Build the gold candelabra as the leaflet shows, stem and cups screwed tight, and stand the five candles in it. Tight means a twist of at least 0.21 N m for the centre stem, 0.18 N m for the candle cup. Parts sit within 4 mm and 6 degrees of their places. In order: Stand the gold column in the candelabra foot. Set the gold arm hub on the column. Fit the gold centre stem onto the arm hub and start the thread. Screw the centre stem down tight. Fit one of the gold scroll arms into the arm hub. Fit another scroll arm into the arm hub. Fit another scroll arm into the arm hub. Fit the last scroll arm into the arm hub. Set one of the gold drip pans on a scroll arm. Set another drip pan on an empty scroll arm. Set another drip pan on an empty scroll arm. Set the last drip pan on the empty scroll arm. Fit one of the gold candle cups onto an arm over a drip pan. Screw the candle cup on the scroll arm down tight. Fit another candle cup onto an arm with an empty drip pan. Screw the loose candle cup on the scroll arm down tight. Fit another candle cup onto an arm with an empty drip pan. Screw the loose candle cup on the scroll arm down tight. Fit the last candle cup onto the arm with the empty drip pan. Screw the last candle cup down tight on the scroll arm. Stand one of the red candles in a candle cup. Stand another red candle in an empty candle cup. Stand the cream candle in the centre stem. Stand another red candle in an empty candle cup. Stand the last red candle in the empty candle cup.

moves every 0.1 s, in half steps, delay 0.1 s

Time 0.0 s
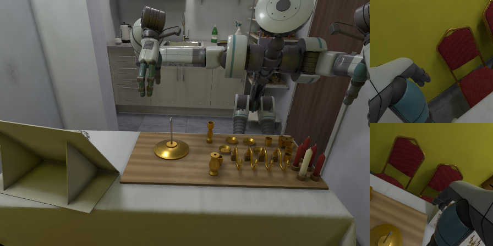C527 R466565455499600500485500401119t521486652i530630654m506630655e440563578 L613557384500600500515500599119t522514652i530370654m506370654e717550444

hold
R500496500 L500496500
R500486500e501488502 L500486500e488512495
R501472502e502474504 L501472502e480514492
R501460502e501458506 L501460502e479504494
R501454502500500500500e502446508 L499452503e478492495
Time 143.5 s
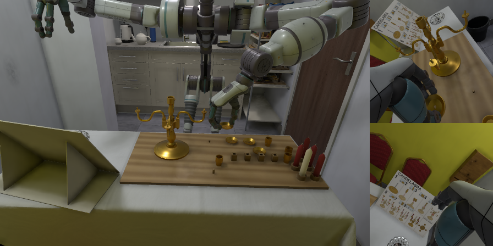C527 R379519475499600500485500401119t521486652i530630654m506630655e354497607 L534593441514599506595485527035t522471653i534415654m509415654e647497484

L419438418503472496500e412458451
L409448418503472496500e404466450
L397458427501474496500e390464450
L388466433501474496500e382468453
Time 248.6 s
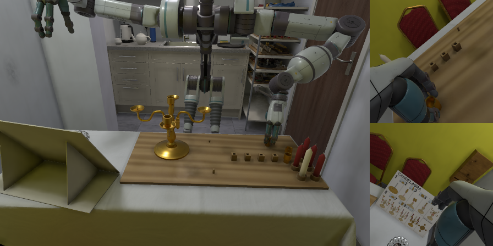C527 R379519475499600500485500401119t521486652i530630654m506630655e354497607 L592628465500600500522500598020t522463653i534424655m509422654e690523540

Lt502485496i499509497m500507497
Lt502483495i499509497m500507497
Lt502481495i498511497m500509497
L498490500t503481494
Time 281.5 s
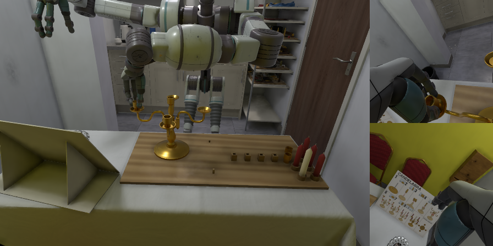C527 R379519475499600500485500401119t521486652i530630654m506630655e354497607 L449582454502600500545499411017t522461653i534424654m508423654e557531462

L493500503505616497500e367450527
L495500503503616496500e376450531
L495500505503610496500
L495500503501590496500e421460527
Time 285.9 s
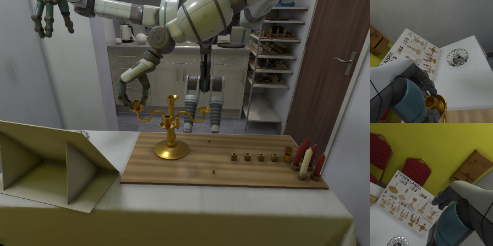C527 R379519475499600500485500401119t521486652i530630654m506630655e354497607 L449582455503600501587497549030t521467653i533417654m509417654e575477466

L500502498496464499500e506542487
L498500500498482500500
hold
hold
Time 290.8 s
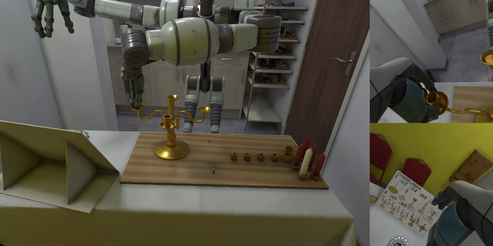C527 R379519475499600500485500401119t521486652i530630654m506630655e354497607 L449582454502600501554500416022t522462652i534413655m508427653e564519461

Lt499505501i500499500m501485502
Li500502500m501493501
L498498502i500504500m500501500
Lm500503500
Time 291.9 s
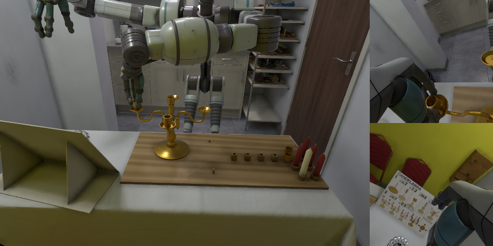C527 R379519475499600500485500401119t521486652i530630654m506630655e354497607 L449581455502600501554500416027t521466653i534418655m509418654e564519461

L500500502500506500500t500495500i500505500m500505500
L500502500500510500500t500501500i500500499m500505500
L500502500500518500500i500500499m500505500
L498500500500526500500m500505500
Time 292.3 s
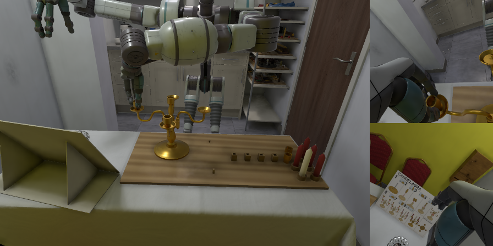C527 R379519475499600500485500401119t521486652i530630654m506630655e354497607 L449581455502600501547500412022t521465654i534420654m509425654e561520461

L498500500500532500500t500494499i500502500m500501499
L498500500500536500500t501485497i499506499m500504498
L500500500500538498500e454498510
L500500502500538498500t500485496i499508498m500506497
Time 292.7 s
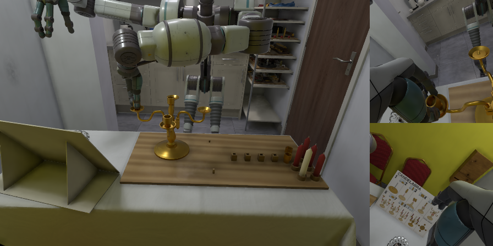C527 R379519475499600500485500401119t521486652i530630654m506630655e354497607 L449581455501600501525501403018t523462653i534420655m509426654e554521462

L500500500500538498500t499483495i498510497m500507497
L500502500500538498500t498481493i498511496m500508496e456496512
L500500498500538498500t498478493i498513496m499509496
L500500498500538500500t497476492i498515496m499510496
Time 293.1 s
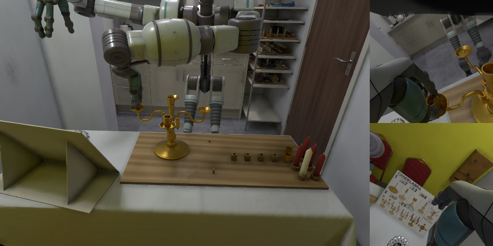C527 R379519475499600500485500401119t521486652i530630654m506630655e354497607 L448581455501600501503501400017t526461653i534420654m509427653e545520464

L500502500500538500500t496475491i498516495
L500500500500534498500t495476491e464490511
L500502500498526498500t496475491i498518495
L500500498498518500500
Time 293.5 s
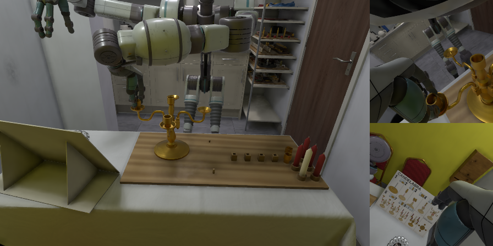C527 R379519475499600500485500401119t521486652i530630654m506630655e354497607 L448581455502600502479502402014t523459653i534419655m508431652e539519466

L502502498498514500500
L502500498500498500500i498519494
Lm501504498
hold
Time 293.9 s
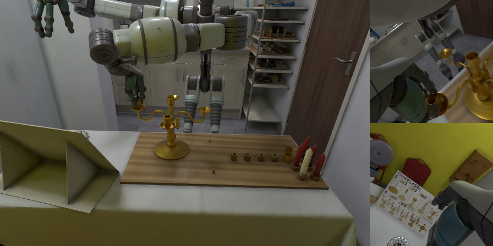C527 R379519475499600500485500401119t521486652i530630654m506630655e354497607 L448581455502600502476502403012t523458653i534419655m508432652e538520466

hold
hold
L500500500500500500500t498476491i497520494m500503499
hold
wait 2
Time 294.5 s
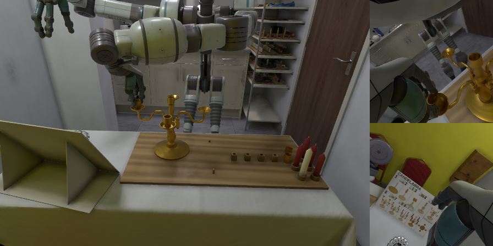C527 R379519475499600500485500401119t521486652i530630654m506630655e354497607 L448581455502600502477502403012t522458653i535419655m509432652e538520466

L500500500500500500500
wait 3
L502500498t498479492i496518494m500502499
L502502498t499490497i498508498m500501500
L502502498t501500500i501500500m500499500
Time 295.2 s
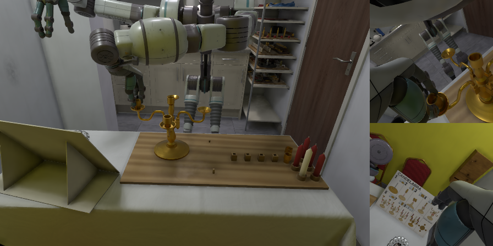C527 R379519475499600500485500401119t521486652i530630654m506630655e354497607 L448581455502600502477502403013t522458653i534419655m509432652e538520466

Lt500501500i501500500
Li500499500m500499500
Lt499500500m500498500
Lt500501500i500498500m500497501
Lt500506500i500495499m501491501
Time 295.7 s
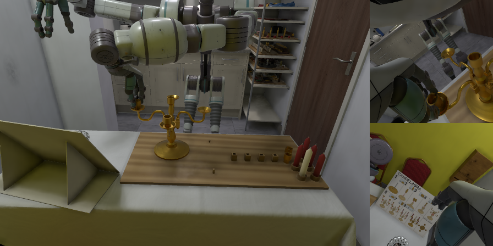C527 R379519475499600500485500401119t521486652i530630654m506630655e354497607 L448581455502600502477502403016t522461653i535416655m509431652e538520466

Lt500507500i499495499m501484502
Lt499505500i499498499m501483502
Li499501500m500485503
Li499503500
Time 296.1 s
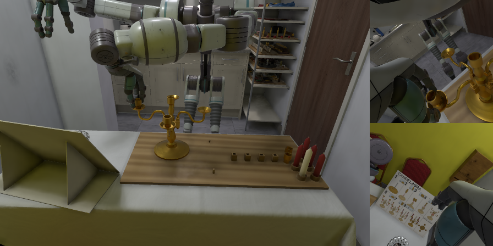C527 R379519475499600500485500401119t521486652i530630654m506630655e354497607 L448581455502600502477502403033t522467653i534412654m509415654e538520466

Li499503500m500502500
Li500503500m500505500
L500490500t500506500i500496500m500499500
L500472500t500507500m500496500
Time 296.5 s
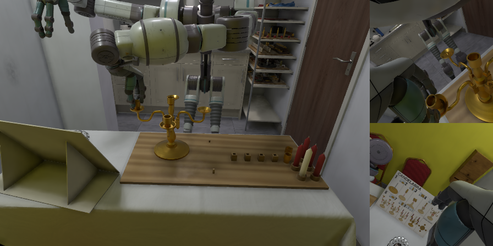C527 R379519475499600500485500401119t521486652i530630654m506630655e354497607 L448581455502600502477502403034t521468653i534414655m509414655e538520466

L509450505
L526436518500498500500e540464488
L556436530500494500500e580462477
L589448541500486500500e621472471
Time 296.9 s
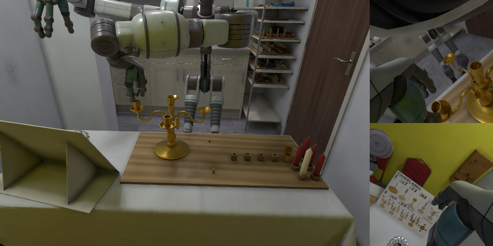C527 R378519475500600500485500401119t521486652i530630654m506630654e354497607 L453569458502600501478501402043t521474653i534410655m509410654e546513464

L614468547500478500500e653488474
L627482547502470500500e668496482
L631494543502462500500e677502493
L634506540504456501500e683510504
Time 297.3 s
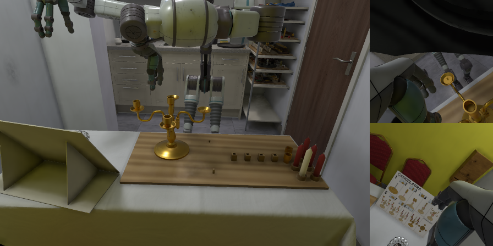C527 R379519475500600500485500401119t521486652i530630654m506630655e354498607 L473565466501600500494500400044t521474653i534410655m509410654e578511460

L635510532504452501500e683510519
L636516526504450501500e683512535
L637520518502450500500e679510548
L637524514502452500500e675512562
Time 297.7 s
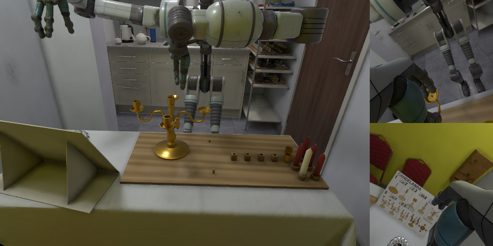C527 R379519475500600499485499401119t521486652i530630654m506630655e354498607 L500567472501600500526499404044t521474653i534410655m509410654e614512466

L636532508502452500500e671516575
L634528499502452500500e659512586
L632536495502452500500e652514597
L631538489502452500500e642516606
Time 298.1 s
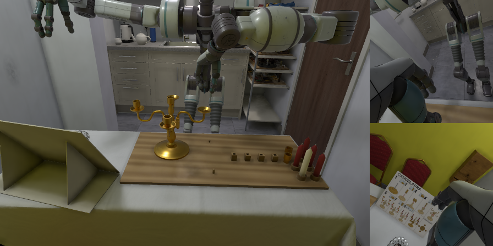C527 R379519475500600500485500401119t521486652i530630654m506630655e354498607 L527573473501600500557500418044t521474653i534410655m509410654e647515483

L630540484500452500500e627514611
L628544478500452500500e617512616
L625546474500452500500e602510616
L624548467500452500500e587510612
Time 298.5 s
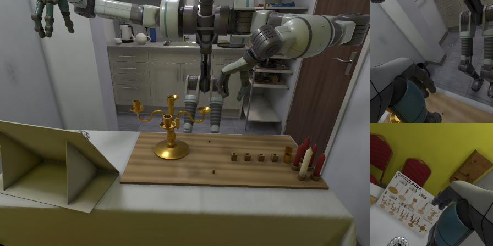C527 R379519475500600500485500401119t521486652i530630654m506630655e354498607 L553581470500600500581500441044t521474653i534410655m509410654e671518505

L621550463498452500500e572508605
L617554458498452500500e557506595
L614558456498454500500
L612562452498456500500
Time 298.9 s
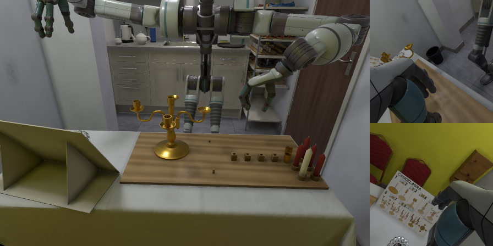C527 R379519475500600500485500401119t521486652i530630654m506630655e354497607 L576592462500600500596501471044t521474653i534410655m509410654e683519525

L607568447498460498500
L601572444500466498500
L587576446500474500500
L572578450498484500500
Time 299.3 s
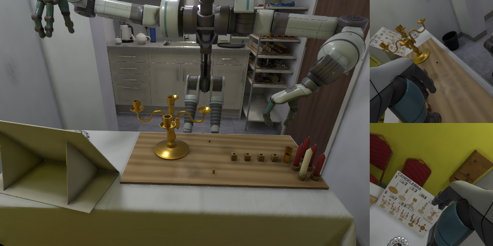C527 R379519475499600500485500401119t521486652i530630654m506630655e354497607 L600607450499600501600501499044t521474653i534410655m509410654e687522533

L548570462496492499500e494510487
L526556477498496498500
L510532489
L502516498
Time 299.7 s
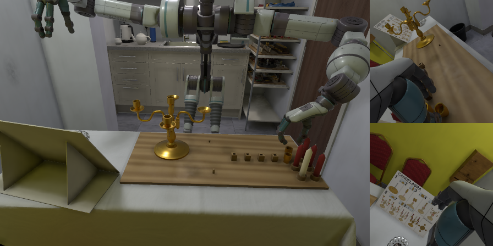C527 R379519475499600500485500401119t521486652i530630654m506630655e354497607 L607618445500600500600500504044t521474653i534410655m509410654e686524531

L500504500498500500500
hold
hold
L498510502t500499500i500502500m500502500
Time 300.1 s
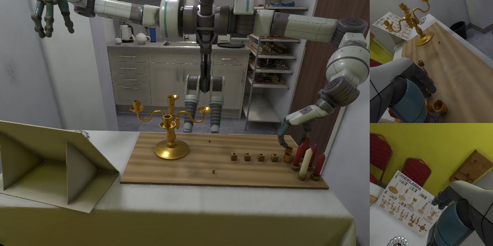C527 R379519475499600500485500401119t521486652i530630654m506630655e354497607 L607619445500600500600500504044t521474653i534410655m509410654e686524531

L497524504t500495500i500505500m500505500
L497536506m500505500
L499538504i500505500m500505500
L500530502t500497500i500505500m500505500
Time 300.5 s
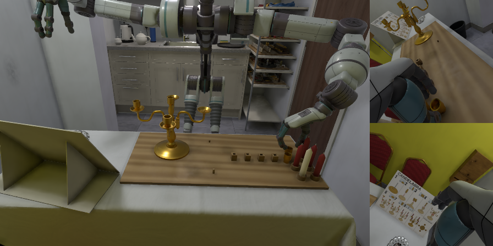C527 R379519475499600500485500401119t521486652i530630654m506630655e354497607 L606624445500600500600500504035t521470653i533415655m509415654e685526530

L500520500t500497500i500505500m500505500
Lt500497500i500505500m500505500
Lt500497500i500505500m500505500
Lt500496500i500505500m500505500
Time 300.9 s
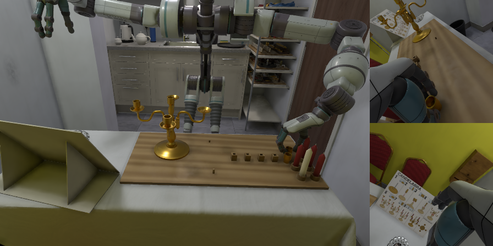C527 R379519475499600500485500401119t521486652i530630654m506630655e354497607 L606628445500600500600500504025t522467653i534421655m509421655e685526529

Lt500496500i500505500m500505500
Lt500499500i500501500m500501500
Lt501490497i499505498m499504497
Lt502479494i498510496m499509495
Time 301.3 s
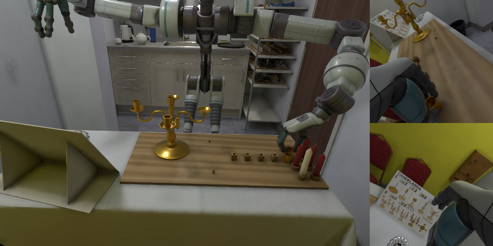C527 R379519475499600500485500401119t521486652i530630654m506630655e354497607 L606628445500600500600500504021t522465653i534423655m509424655e685526529

Lt503473491i498513495m499512494
Li498513495
Lt502474491i498514495m499512495
Lt502475492
